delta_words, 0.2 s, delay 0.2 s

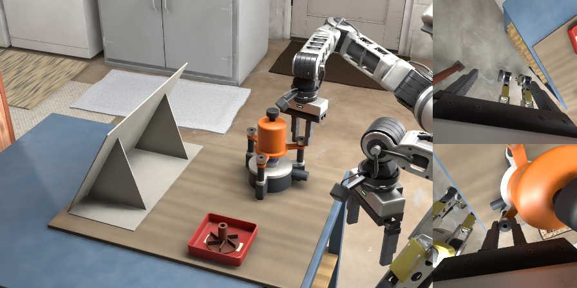R 211 822 1359, 0 100 0, -83 0 56, 25. L 267 729 856, 0 100 0, -31 0 95, 110. Base. Camera 963, -1 52 85, 100 1 0

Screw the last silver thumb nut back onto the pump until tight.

R right 1 away 1 cw 49 close 25 L right 0 B500500500
